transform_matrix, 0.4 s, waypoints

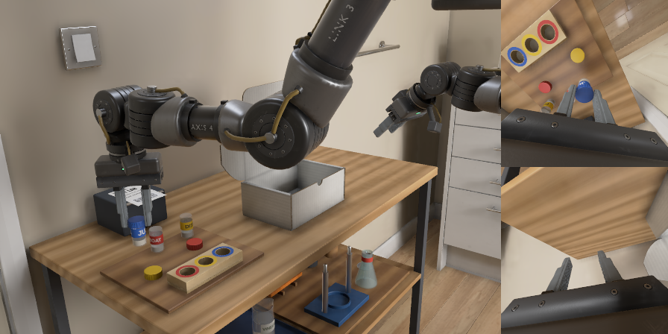R 512 -260 938, 71 0 -71, 0 100 0, 49. L 532 448 899, 0 0 -100, 56 83 0, 31. Base. Camera -248 773 1265, 75 -58 -32, -62 -79 -4
right matrix: -0.707 -0.002 0.707 0.512 -0.002 1.000 0.001 -0.260 -0.707 -0.001 -0.707 0.938; gripper: 0.049
left matrix: -0.827 0.562 0.005 0.532 0.562 0.827 -0.001 0.448 -0.005 0.002 -1.000 0.899; gripper: 0.031
base: 0.000 0.000 0.000

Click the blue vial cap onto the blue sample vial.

right matrix: -0.707 -0.002 0.707 0.512 -0.003 1.000 0.001 -0.260 -0.707 -0.001 -0.707 0.938
left matrix: -0.826 0.563 -0.001 0.449 0.563 0.826 -0.003 0.354 -0.001 -0.003 -1.000 0.908; gripper: 0.000
